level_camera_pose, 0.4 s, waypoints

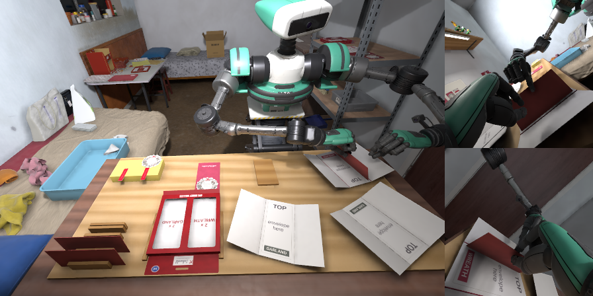R 415 460 551, 58 81 -9, 81 -57 11, 0, tips 15 38 124, 17 52 126, 6 45 62, -10 43 56, -22 42 51. L 494 452 530, -63 78 -1, 78 63 2, 0, tips 15 -38 124, 16 -56 125, 6 -44 74, -10 -40 66, -22 -39 59. Base. Camera 542, -3 60 80, 100 5 0
R604615388558581491581443511000t500500500i500500500m500500500r500500500l500500500 L623613382437578499578563502000t500500500i500500500m500500500r500500500l500500500 B500500500

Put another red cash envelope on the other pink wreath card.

R604615388558581491581443512010t500488500i499513500m500500502r500499502l500500503 L623613382438578499578562502001i499500500l501500501 B500499500
